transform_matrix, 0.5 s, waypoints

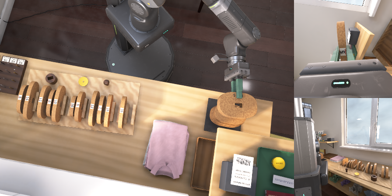R 667 -24 490, 76 -65 -1, -13 -14 -98, 20. Base. Camera 623 -439 1478, -16 14 -98, 62 78 1
matrix: -0.640 -0.132 0.757 0.667 -0.745 -0.137 -0.653 -0.024 0.190 -0.982 -0.011 0.490; gripper: 0.020
base: 0.000 0.000 0.000

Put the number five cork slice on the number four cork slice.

matrix: -0.772 0.003 0.636 0.704 -0.636 0.002 -0.772 0.062 -0.004 -1.000 0.000 0.475; gripper: 0.000
